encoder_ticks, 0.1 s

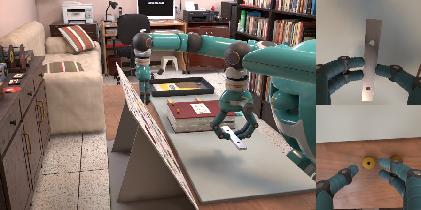R joints 116 58 -72 66 94 -98 -50, 639 -237 46, 0 -1 -100, 10 100 -1, 35, tips 0 -27 146, 12 26 146, -12 26 147. L joints 126 81 -81 105 -72 94 45, 499 259 81, -2 1 -100, 99 -10 -2, 16, tips 0 19 129, 12 -14 130, -12 -14 130. Torso joints 358. Base. Camera 932 1011 488, -26 -90 -34, -96 27 0
3373,2707,1234,2798,3119,935,1481,35,0,-27,146,12,26,146,-12,26,147,3476,2975,1123,3238,1225,3117,2566,16,0,19,129,12,-14,130,-12,-14,130,358,0,0,2048

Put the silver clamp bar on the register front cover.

3373,2707,1234,2799,3119,936,1481,35,0,-27,146,12,26,146,-12,25,147,3489,2884,1135,3215,1221,3114,2632,1,0,14,127,12,-9,128,-12,-10,128,358,0,0,2048
